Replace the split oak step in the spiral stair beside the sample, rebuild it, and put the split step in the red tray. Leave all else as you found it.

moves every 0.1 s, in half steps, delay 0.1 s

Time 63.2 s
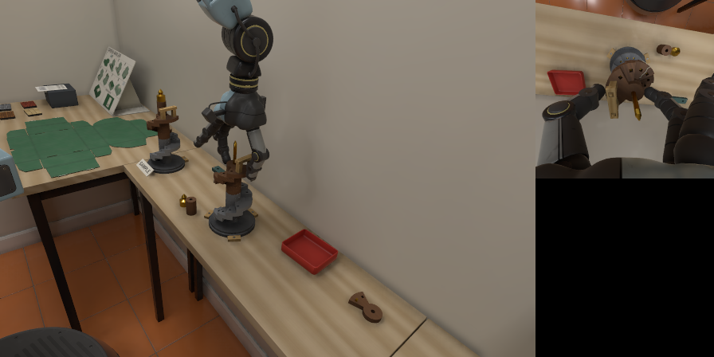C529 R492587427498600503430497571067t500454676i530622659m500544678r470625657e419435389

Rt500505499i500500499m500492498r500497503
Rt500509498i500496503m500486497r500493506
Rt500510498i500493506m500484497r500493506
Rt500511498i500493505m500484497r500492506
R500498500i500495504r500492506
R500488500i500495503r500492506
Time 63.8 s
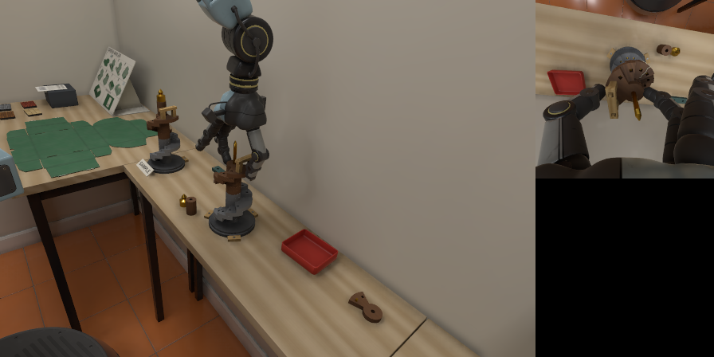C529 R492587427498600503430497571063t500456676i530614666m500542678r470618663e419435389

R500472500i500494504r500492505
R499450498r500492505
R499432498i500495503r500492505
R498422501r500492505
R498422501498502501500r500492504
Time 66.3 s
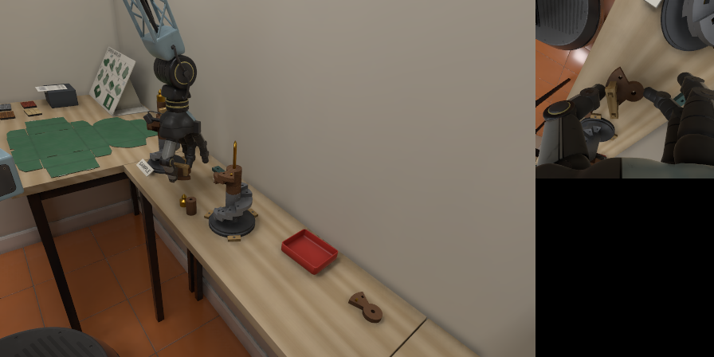C529 R447617466502600496532503595063t500456676i530594676m500542678r470594676e408444433

R499542498
R501524497
R500508500
R500502500
hold
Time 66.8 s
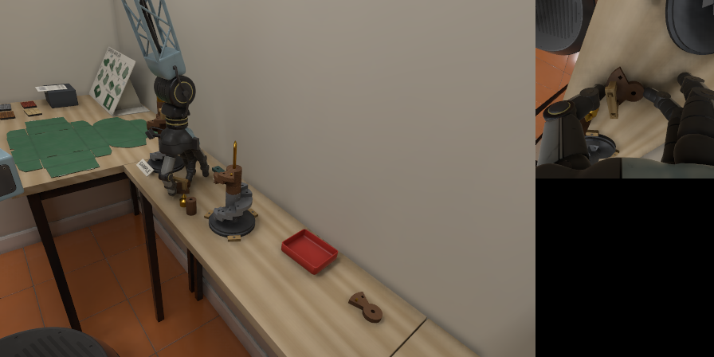C529 R447628466502600496535503594063t500456676i530594676m500542678r470594676e412451440

hold
R500500500t500508499m500488499
R500498500t500503500m500496500
Rt500499500m500501500
hold
Rt500499500
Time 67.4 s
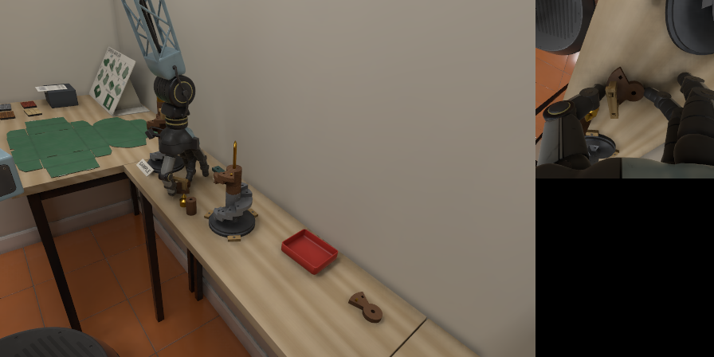C529 R447628466502600496535503594066t500455676i530594676m500544678r470594676e412451439

R500496500t500499500m500500499
R500490500t500497500i500504498m500502500r500504498
R500480500t500493500i500513494m500507500r500512494
R499466498i500520489r500516491
R499452498t500499500i500526482m500498500r500527483
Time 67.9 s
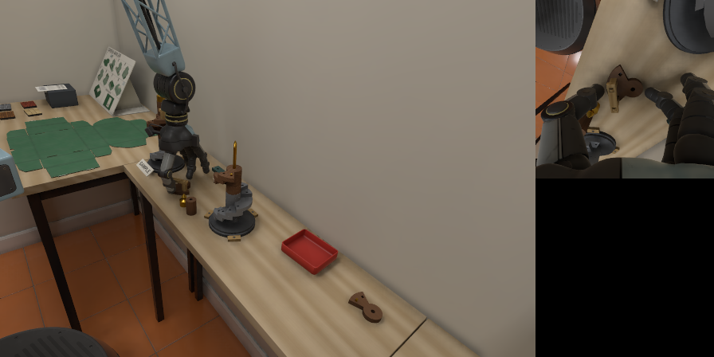C529 R447624466502600496535503594073t500451676i530602673m500547678r470601673e411449438

R500444500t500506500m500491500
R500440500500502500500t500511500m500488500
R503440496501514502500t500512500m500489500
R508438493501528502500t500506500m500496500
R517442489500536500500t500505500m500496500
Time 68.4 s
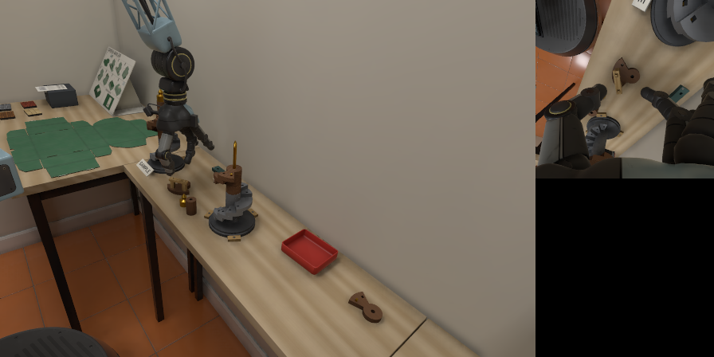C529 R447609466502600497542502591055t500458676i530624657m500537678r470623658e403440430

R521444484500536500500t500502500
R526448477501534502500t500505499i500498502m500493499r500499500
R532450471501534502500t500503500i500500501m500499500r500501499
R534456470500536500500t500504499i500499501m500496499r500501499
R535458472502534499500t500501500i500501499m500502501
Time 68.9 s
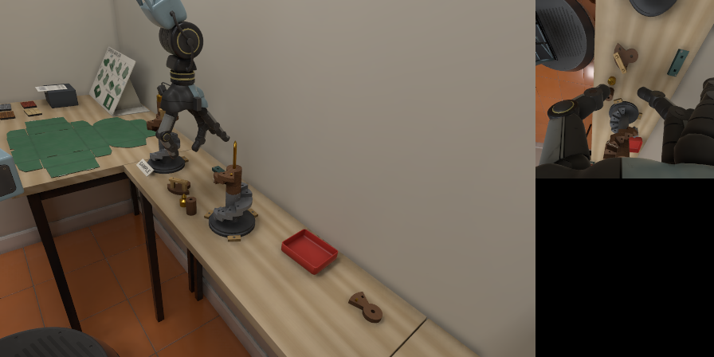C529 R454594460500600498569501572046t500463676i530624657m500532677r470621661e397433421

R535458472502534499500r500505496
R537458468500534500500i500501499
R536460469500534500500r500503497
R537460468499536498500
R537460468499536498500
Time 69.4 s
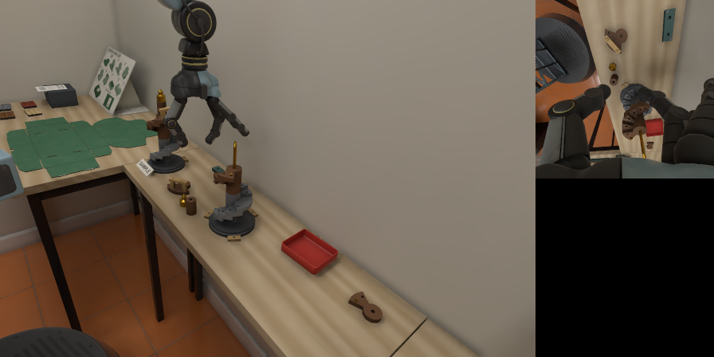C529 R463583452500600499589500546047t500464676i530625657m500534678r470625657e393429415

R538460470502534499500
R539462467502534499500
R538462466499534498500
R537462468499534498500
R539464467499534498500
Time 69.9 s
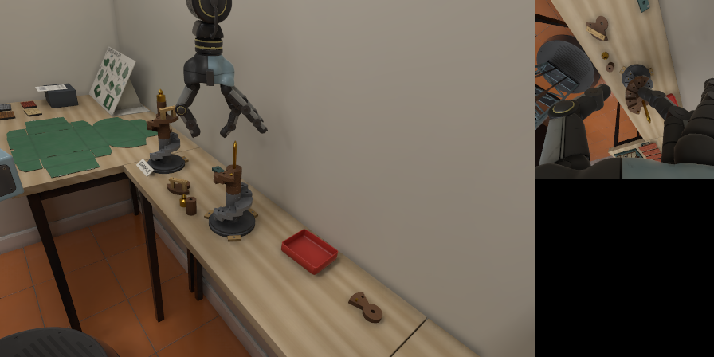C529 R474572443502600499599499514047t500464676i530625657m500534678r470625657e391427410

R543468465501536497500
R543470465502534499500
R544478464500534500500
R543488463499534498500
R534512470499532498500
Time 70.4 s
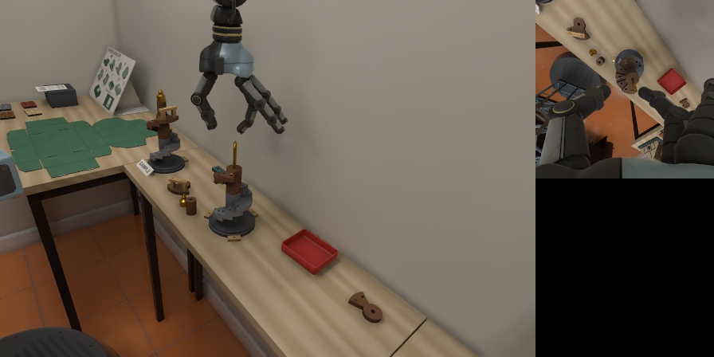C529 R485565433502600499598498481047t500464676i530625657m500534678r470625657e392427408

R522536481499528498500
R511558492499518498500
R504572498
R500574500
R501570502
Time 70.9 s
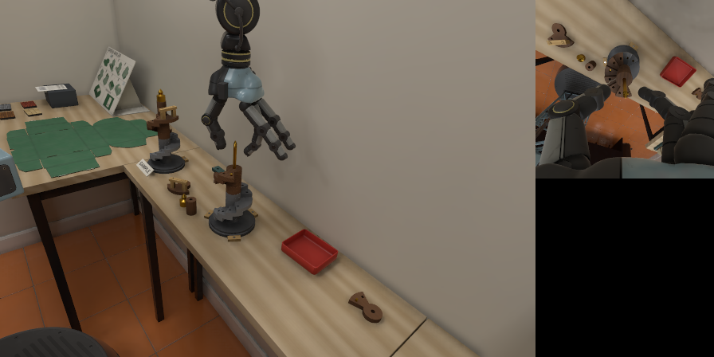C529 R489578430503600498594497465047t500464676i530625657m500534678r470625657e400432414

R500556500
R497536499
R498514501
R500504500
hold
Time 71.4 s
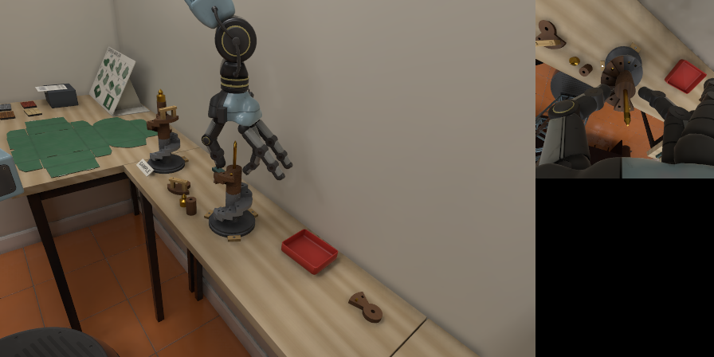C529 R489589430503600498594497465047t500464676i530625657m500534678r470625657e407436418

hold
R500502500t500501500m500498500
R502506499502500499500t500504500m500494500
hold
Rt500504500m500494500
Rt500504500m500494500
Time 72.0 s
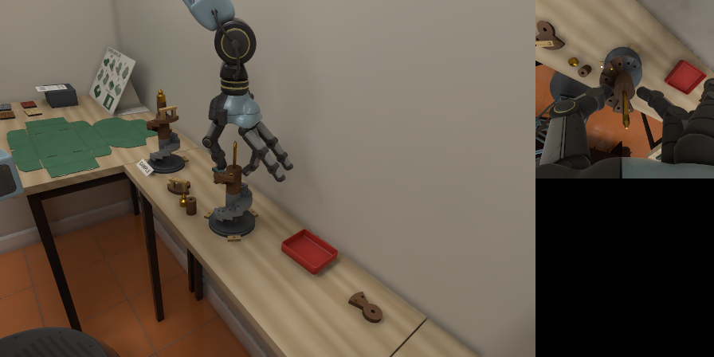C529 R490590430504600499593496465040t500466676i530625657m500530678r470625657e408436418

Rt500504500m500494500
Rt500504501m500499500
Rt500501500m500497499
Rt500503499i500497503m500493497r500497503
Rt500506498i500494505m500487496r500493506
Rt500507498i500493506m500486496
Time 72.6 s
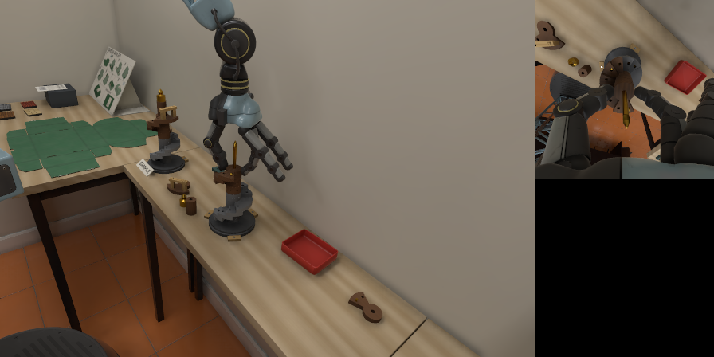C529 R490589430504600499594496465034t500469676i530624657m500526678r470625657e408436418

Rt500507498i500492506r500492506
R498496501i500492506r500492506
R498484501i500492506r500492506
R498466501i500492505r500492505
R499442498i500492505r500492505
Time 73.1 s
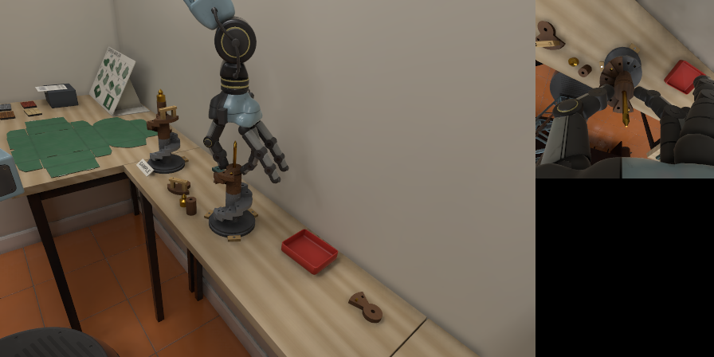C529 R490588430504600499594496465032t500470676i530613666m500525678r470613666e407436417

R499422498i500492505r500492505
R497414499i500492505r500492505
R499420498i500492505r500492505
R506442490i500493504r500494503
R515468481
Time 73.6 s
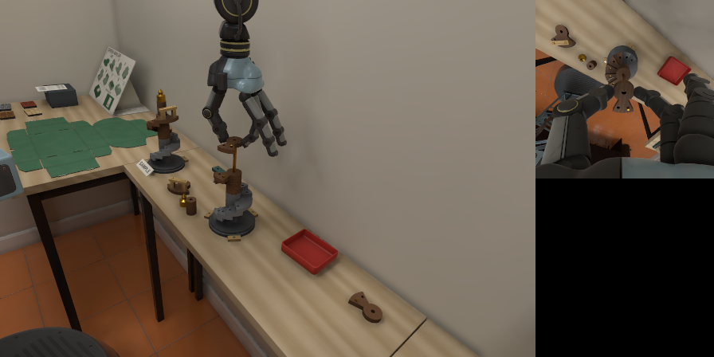C529 R490569429504600499593496465032t500470676i530601673m500525678r470601674e396429411

R526504463
R536532449t500507498r500498501
R540554440
R541564437
R539568438500504500500
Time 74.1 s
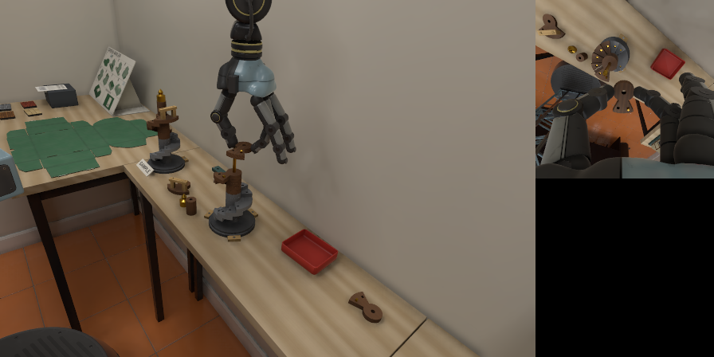C529 R497571419503600499594497465032t500470676i530597676m500525678r470597676e403431409

R537570439500512500500
R538572440500522500500
R536574441502528499500
R537576443502530499500
R536576444501532497500
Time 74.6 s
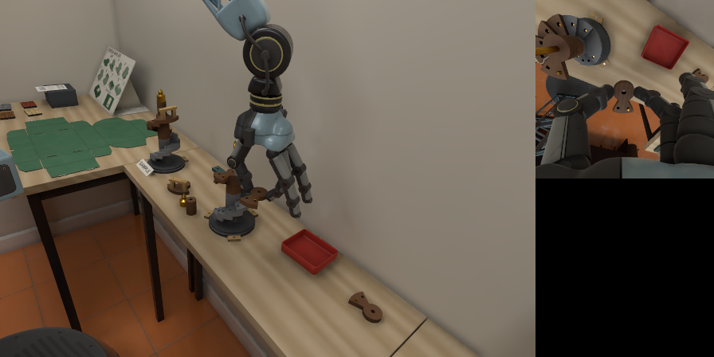C529 R507591402502600499588498452032t500470676i530597676m500525678r470596676e421441410

R533578448501532497500
R529580452502532499500
R525584459500532500500
R519586472500528500500
R510576485501518497500
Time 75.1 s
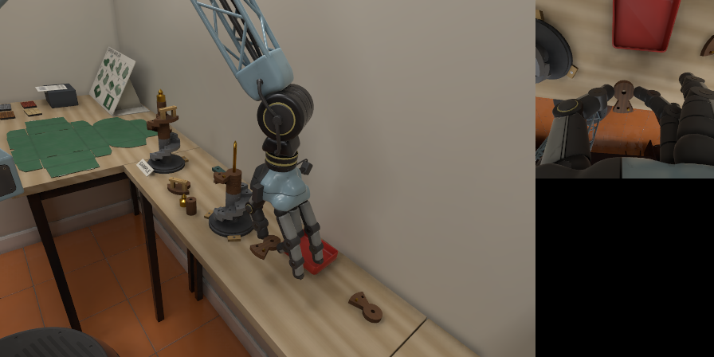C529 R515613388501600500570499428032t500470676i530597676m500525678r470596676e440456409

R502562495
R499540498
R499524503
hold
R498502501
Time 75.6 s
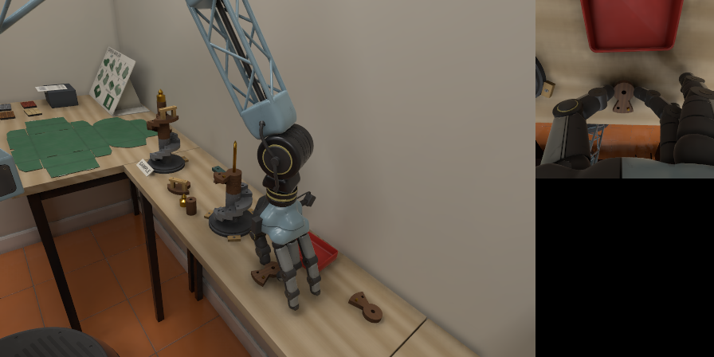C529 R517628386502600500564498423032t500470676i530597676m500525678r470596676e449465408

hold
R500500500
Rt500505498m500491497
Rt500502499m500497499
R500498500t500499500m500501500
hold
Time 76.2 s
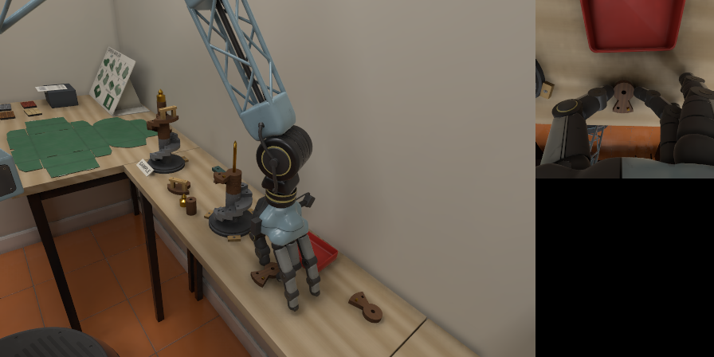C529 R517628386502600500564498423033t500469675i530597676m500526678r470596676e449465408

Rt500499500m500501500
R500498500t500499500
R500496500t500497500m500503500
R498490501t500493500i500509495m500508500r500510495
R497482499i500516491r500517490
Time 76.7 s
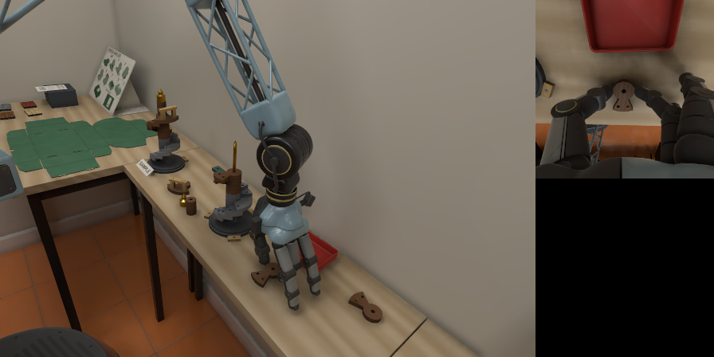C529 R517627386502600500564498423038t500467676i530597676m500528678r470596676e448465408

R499468498t500496500i500516490r500517490
R500450500t500499500i500514490r500515490
R497426506t500501500i500510493r500513490
R492406511i500511491r500509492e443452517
R487394518498500501500e435446522
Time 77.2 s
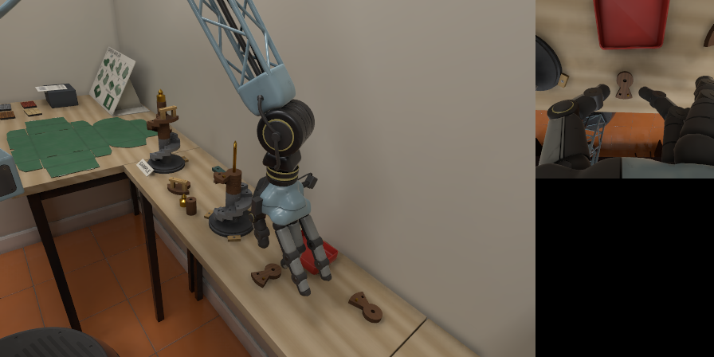C529 R516613387503600500564498423049t500462676i530618663m500535679r470619662e442458409

R480396529r500505496
R474402539r500503497
R469408547i500501499
R464412556i500501499r500505496
R461416562r500508493
